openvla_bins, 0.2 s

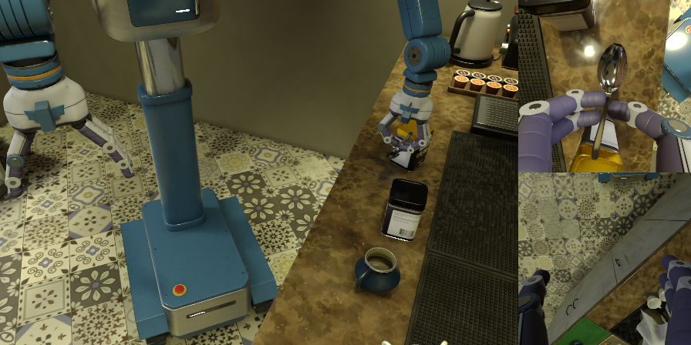R -260 4 604, 0 78 63, 94 -22 26, 126, tips 0 -75 146, 12 74 147, -12 74 147. L 340 -60 1052, -6 81 58, -87 -33 37, 3, tips 0 11 129, 12 -7 131, -12 -11 130. Camera 1547, 0 -78 -63

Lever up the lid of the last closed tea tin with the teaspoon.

128 128 128 128 128 128 255 128 128 128 128 128 128 128 128 128 133 117 129 129 96 99 0 128 128 128 128 128 128 128 128 128
